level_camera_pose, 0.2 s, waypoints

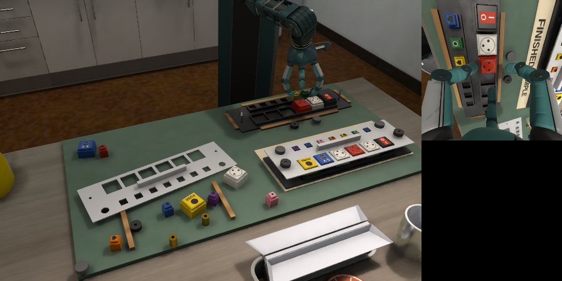R 290 604 1058, 14 98 -12, -16 -10 -98, 60, tips 0 -39 152, 33 19 152, -33 19 152. Base. Camera 1457, 0 61 79, 100 1 0
R572651515514598488484490402060t500500500i500500500m500500500 B500500500

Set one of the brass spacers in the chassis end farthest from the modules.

R572651515514598488484490402061t500499500i499500500 B504500486
